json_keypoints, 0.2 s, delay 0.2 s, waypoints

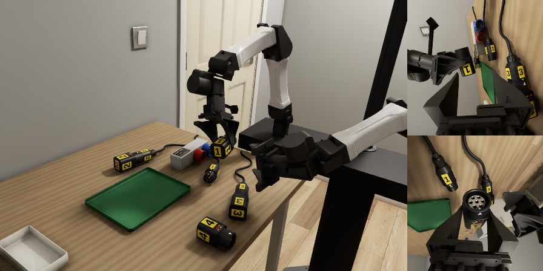R 441 -329 944, 39 36 -85, -9 93 35, 54. L 447 -218 937, -7 -96 -27, 5 27 -96, 75. Camera 1228 149 1385, -74 -53 -41, -59 80 4
{"right": {"points": [394.3, -372.2, 1046.2, 444.0, -363.5, 931.2, 437.2, -294.6, 957.3]}, "left": {"points": [455.6, -102.7, 969.1, 449.8, -205.2, 891.1, 444.9, -230.6, 982.0]}}

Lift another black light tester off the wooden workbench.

{"right": {"points": [327.8, -342.3, 1015.7, 388.3, -297.4, 916.9, 360.6, -246.3, 944.0]}, "left": {"points": [454.8, -102.3, 968.9, 449.0, -204.8, 890.9, 444.1, -230.1, 981.7]}}
